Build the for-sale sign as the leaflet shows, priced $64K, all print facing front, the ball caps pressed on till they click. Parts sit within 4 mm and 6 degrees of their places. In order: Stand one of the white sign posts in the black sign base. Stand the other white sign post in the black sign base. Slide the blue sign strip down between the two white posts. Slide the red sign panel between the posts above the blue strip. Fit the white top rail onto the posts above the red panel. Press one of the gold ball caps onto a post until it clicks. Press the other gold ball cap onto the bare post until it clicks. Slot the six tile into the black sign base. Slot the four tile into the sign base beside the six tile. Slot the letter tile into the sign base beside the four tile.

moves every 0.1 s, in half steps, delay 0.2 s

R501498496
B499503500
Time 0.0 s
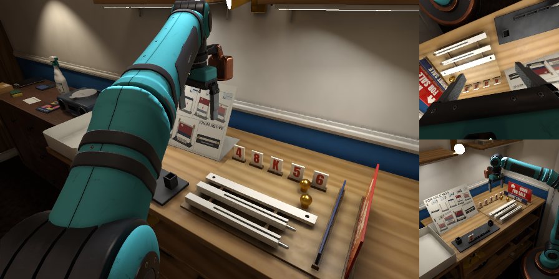C531 R487575413500600500424500565110

B495510500
B489521500
B484532500
B479542500
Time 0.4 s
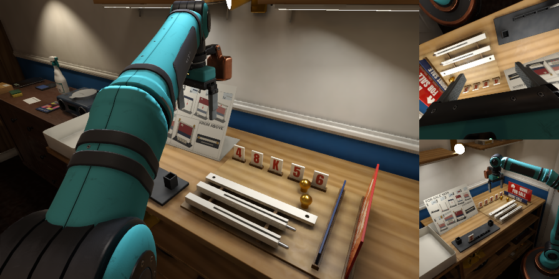C531 R485575414500600500424500565110

B476550500
B472556500
R498498500 B470560500
B469563500
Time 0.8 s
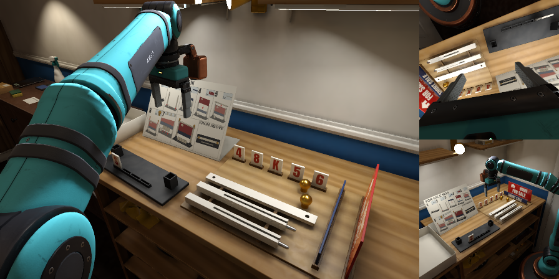C531 R466575418500600500424500565110

B469564500
B469562501
B471558501
B474553500
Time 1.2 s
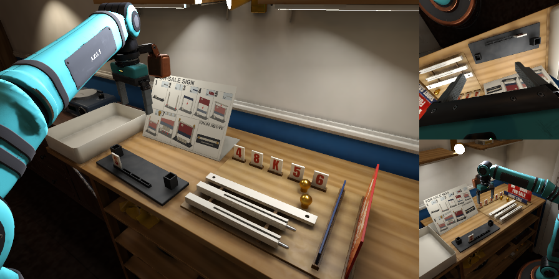C531 R438575426500600500424500565110

B477546500
B481538500
B486528500
B492517500
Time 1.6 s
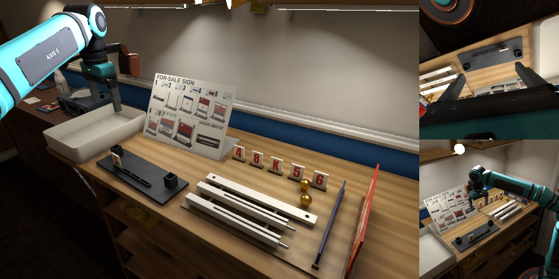C531 R416575432500600500424500565110

hold
hold
hold
hold
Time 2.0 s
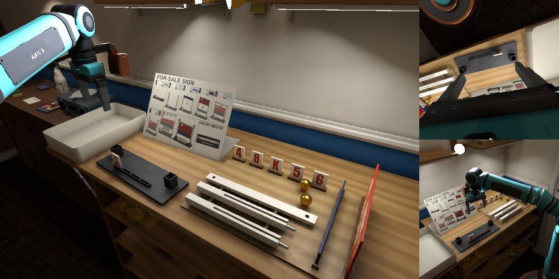C531 R409575433500600500424500565110

hold
hold
hold
R517502487504494501460
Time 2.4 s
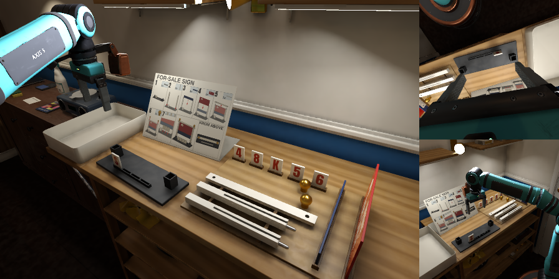C531 R409575433500600500424500565110

R537510476508486501460
R566518459512474502460
R587524449516466501463
R600528443518460501500
R603530440520460502500
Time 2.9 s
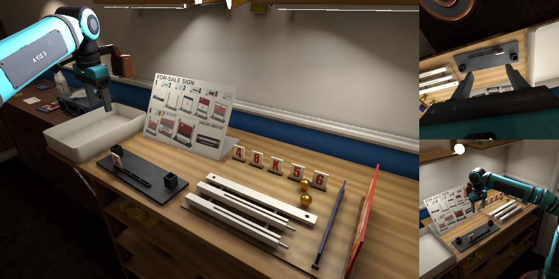C531 R414576431499600503420497560063

R603530440520458502500
R602530441520458502500
R602530441520458502500
R603532440520458502500
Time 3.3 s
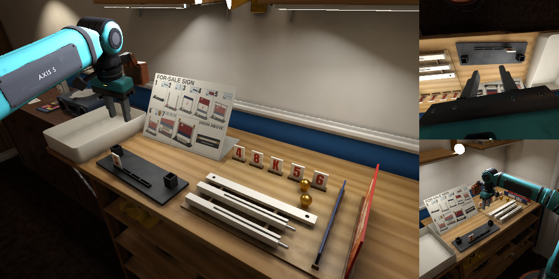C531 R431582421495599513408490539044

R603534440520458502500
R601534437518458499500
R601536439518458499500
R601536439518458501500
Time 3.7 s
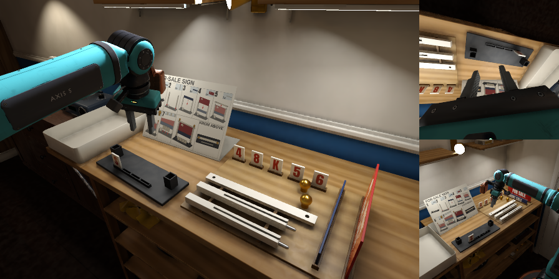C531 R449588411489597523402486513044

R603538440520458502500
R603540438520458502500
R601542437520458502500
R601544437518458501500
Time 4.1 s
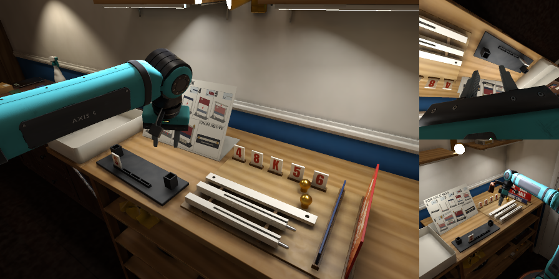C531 R466594401481593531402485487044

R601544439518458501500
R601544439518458501500
R599546439518458501500
R597548436518458501500
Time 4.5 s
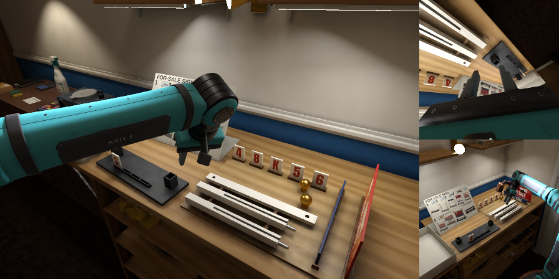C531 R484602391472589536409487461044

R597548436518458501500
R595550438518458501500
R590558443518458501500
R576570453516460503500
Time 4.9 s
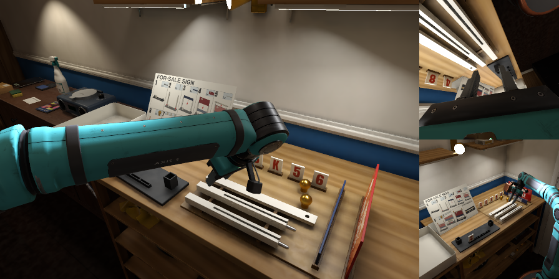C531 R501610380462584538421492439044

R546584472514468503500
R514592492510476502500
R488580508
R477558514
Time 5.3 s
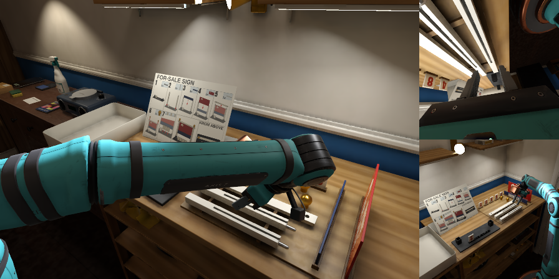C531 R515621372452580536438498422044

R482532511500498498500
hold
hold
R498498500500500500500
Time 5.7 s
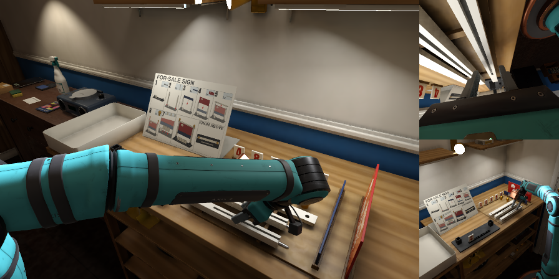C531 R513633374449579535443500418044

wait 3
R496496501
R496494501
hold
hold
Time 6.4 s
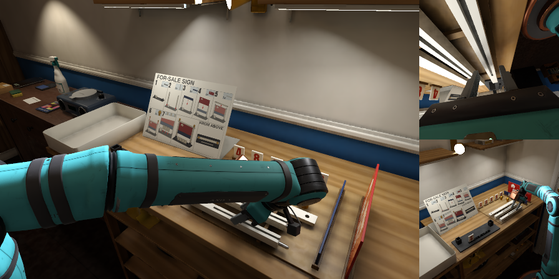C531 R513634374449579535443500418044

hold
R489512504
R482526511
R472540517
R468544521
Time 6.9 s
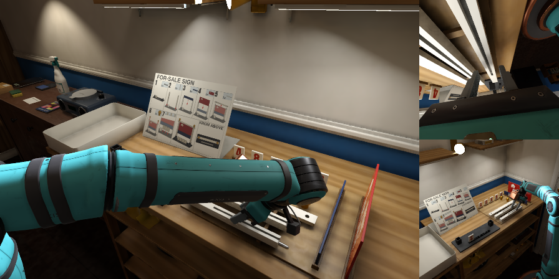C531 R513634374449579535443500418044

R468542521
R470536519
R481524513
hold
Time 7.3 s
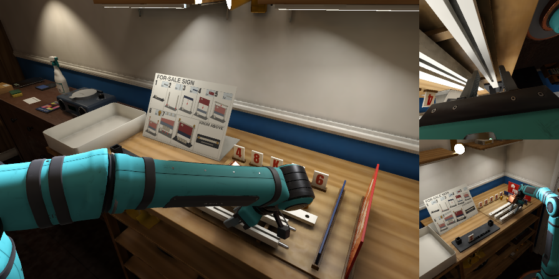C531 R508641377449579535443500418044

R496502501
hold
hold
R498496500500500500460
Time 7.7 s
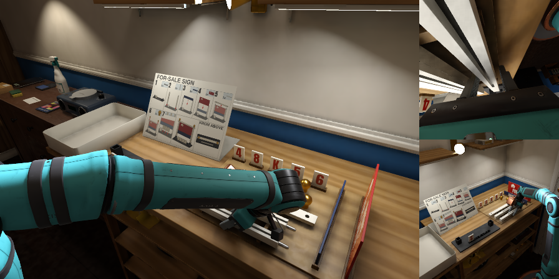C531 R506645379449579535443500418044

R498496500500500500460
R498496500500500500462
hold
R496484499
R496464499
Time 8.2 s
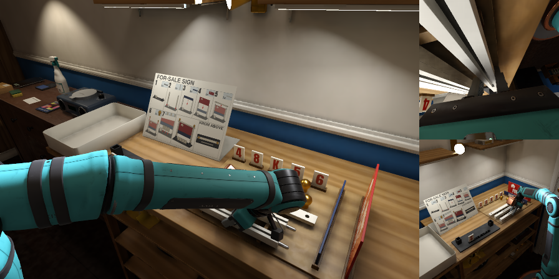C531 R506645379449579535443500418024

R491432504498504502500
R484406511493508503500
R469400523488516508500
R453414534481524515500
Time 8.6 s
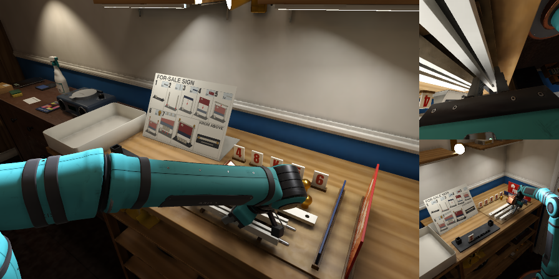C531 R506640379449579535442500418024

R443436542476530518500
R438450548474532522500
R438456548474534520500
R439458546474534522500
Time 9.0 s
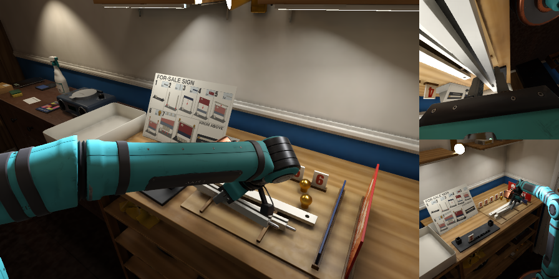C531 R499625384448579534433488427024

R439458544474534520500
R441458544474534520500
R443458544474534520500
R443458544474534522500
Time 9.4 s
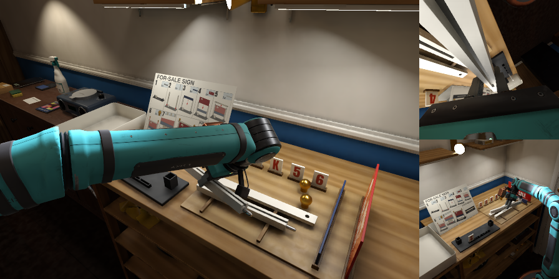C531 R489618392445578532423468445024

R441460544474534522500
R441460544474534522500
R441460544474534520500
R443458544476534520500
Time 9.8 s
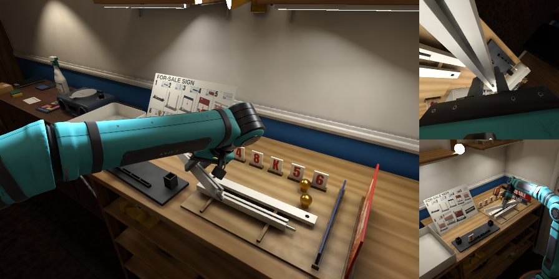C531 R480612400442576530419451467024

R443458544474534520500
R443458544474534522500
R441458544474534522500
R441460546474534522500
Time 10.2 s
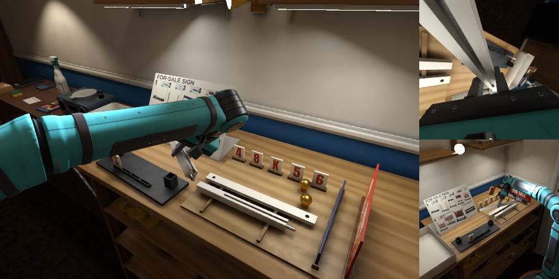C531 R470605407440574531421439492024

R439460546474534520500
R438462548474534520500
R436464549474534520500
R436468549474534520500
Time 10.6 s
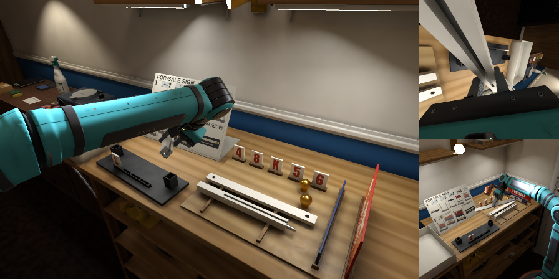C531 R460599415437571531430431518024

R438470550474534522500
R438474550474534522500
R438478550474534522500
R438482548474534520500
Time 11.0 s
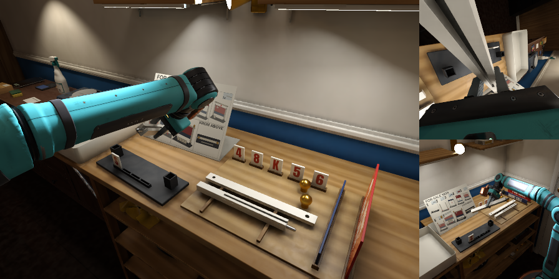C531 R450594424435569532445428543024

R438484548474534520500
R441486546476534520500
R443490546474534520500
R443492544474534520500
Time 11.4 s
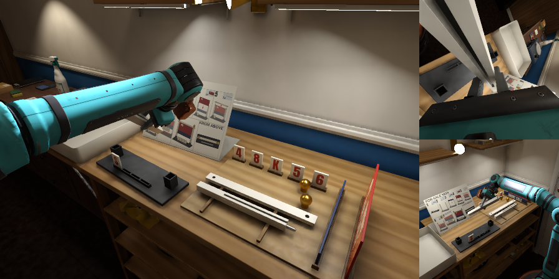C531 R439591433434567535464431563024

R445492545474536522500
R445490545474536522500
R445490545474534522500
R445490545474534520500
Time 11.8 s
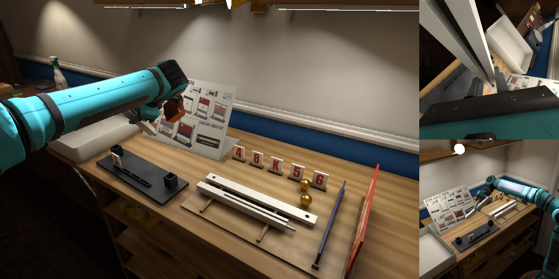C531 R430590441434565538486440579024

R445492543474534520500
R445492543474534520500
R445492543474534520500
R445492545474534520500
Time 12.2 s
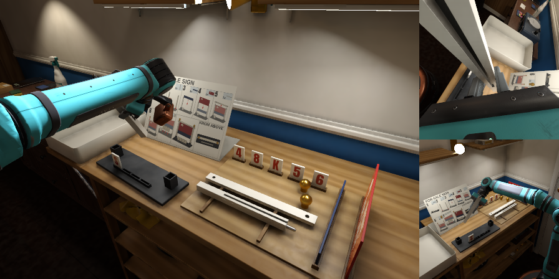C531 R420588449434563541510453588024

R445490545474534522500
R445490545474534522500
R443490544474534522500
R443492546474534520500
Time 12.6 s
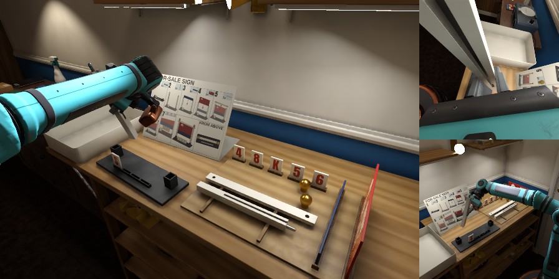C531 R411588457435562544533470590024

R443500544476532520500
R447516543476530518500
R459530533483524515500
R476540520
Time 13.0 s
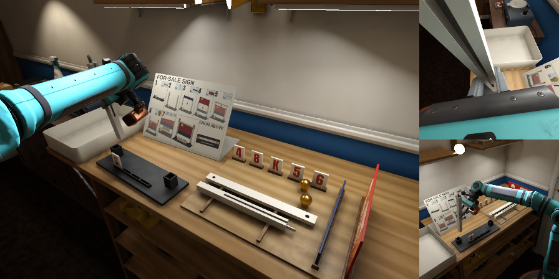C531 R401587465437562547553489584024

R489536506495506503500
R498524498
R500510498
hold
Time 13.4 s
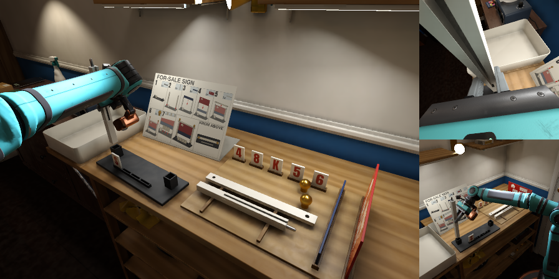C531 R396593470438561549562500579024

hold
hold
hold
hold
R501496496
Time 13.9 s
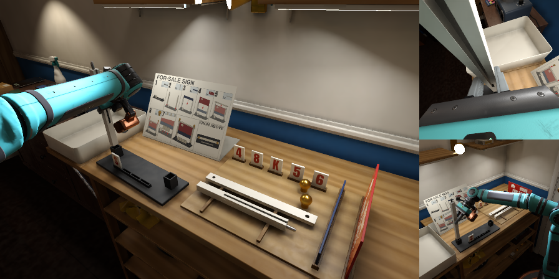C531 R396595470438562549562500578024

R503496492
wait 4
R500502498
R500506498
R500512498
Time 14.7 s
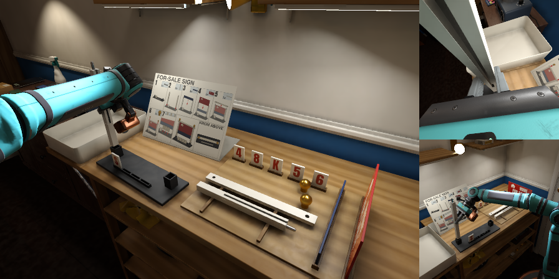C531 R396595469438562549562500578024

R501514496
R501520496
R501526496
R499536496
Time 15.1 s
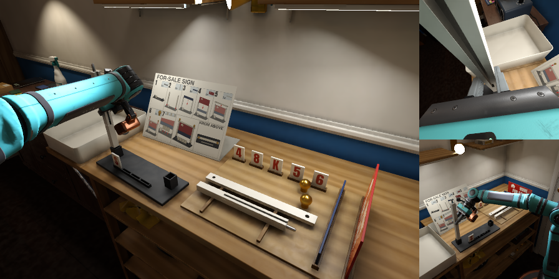C531 R396597470438562549562500578024

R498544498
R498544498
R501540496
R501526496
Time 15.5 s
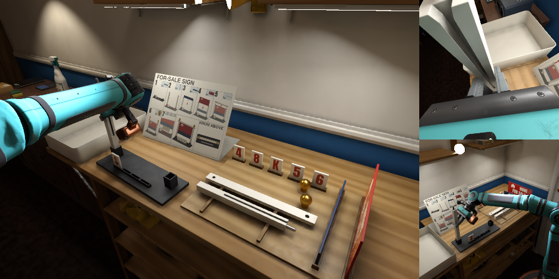C531 R396603470438562549562500578024

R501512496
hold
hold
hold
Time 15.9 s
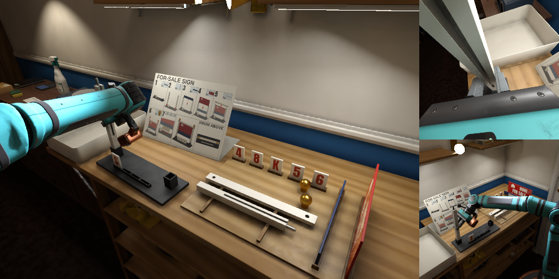C531 R396609470438562549562500578024

R499496496500500500520
hold
hold
R500498498
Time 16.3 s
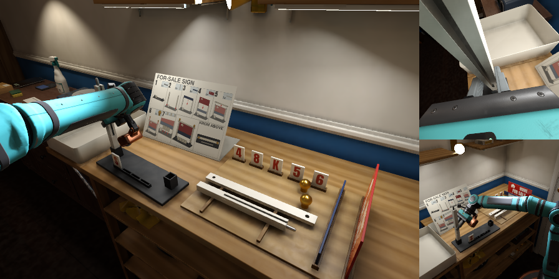C531 R396609469438562549562500578036

R503496496
R517482487
R531466473
R553448457502498500500
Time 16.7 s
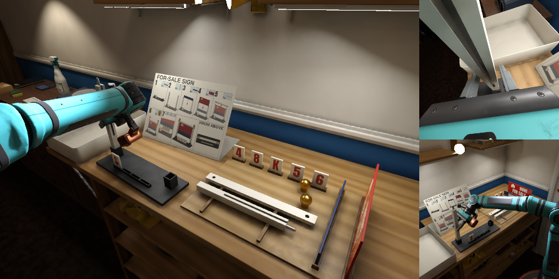C531 R396609469438562549562500578044

R565442445504496499500
R576452441512486492500
R576472443519476485500
R573490446524468480500
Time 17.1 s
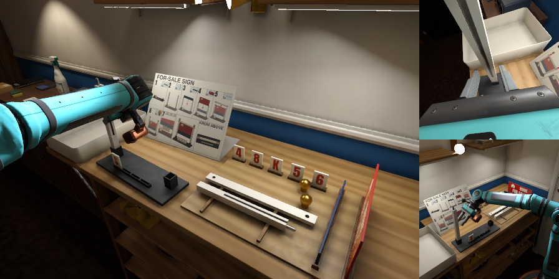C531 R405601463438561549561499579044

R570500452526466480500
R566504451528466479500
R566504453528466479500
R564504453528464479500
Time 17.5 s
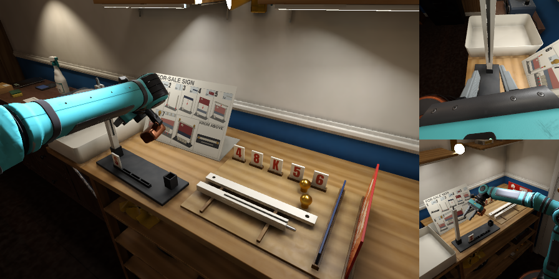C531 R418599454436562546545481587044

R563504455528464479500
R561504456528464479500
R561504456528466479500
R561504456528466479500
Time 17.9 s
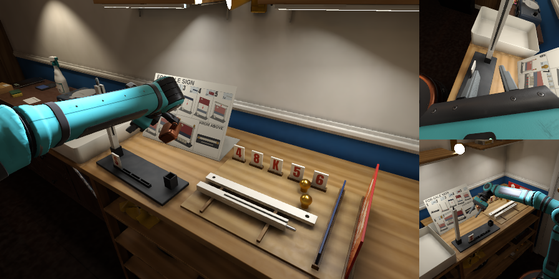C531 R429600446434562543523462590044

R561504456526466478500
R563504457526464478500
R561504454526464478500
R563504455528464479500
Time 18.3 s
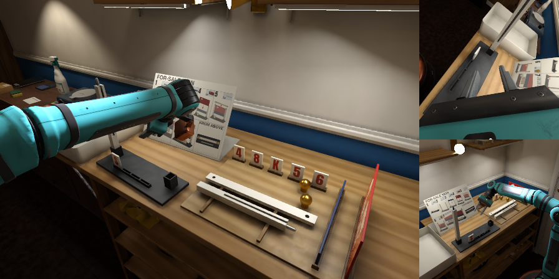C531 R439601439434563540499446584044

R563504455528466479500
R563504455528466479500
R565506455526464478500
R566508453526464478500
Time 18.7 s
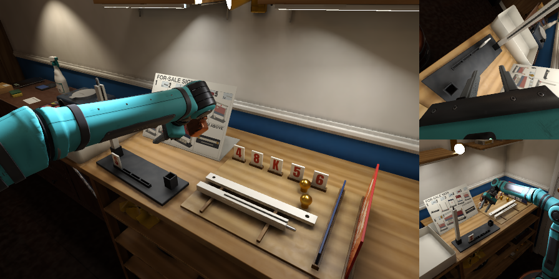C531 R450602432434565537475434571044

R568508453526464480500
R568508451528466481500
R570510452528466479500
R570512452528466479500
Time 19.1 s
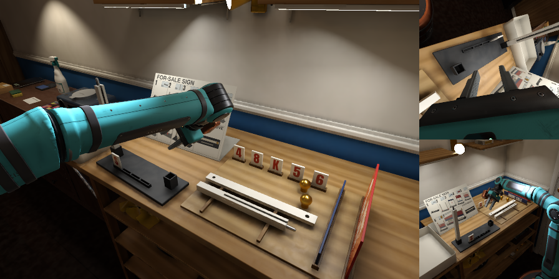C531 R462604424435568534454429552044

R570512452526464478500
R569512454526464478500
R567514455526464478500
R565514455528464479500
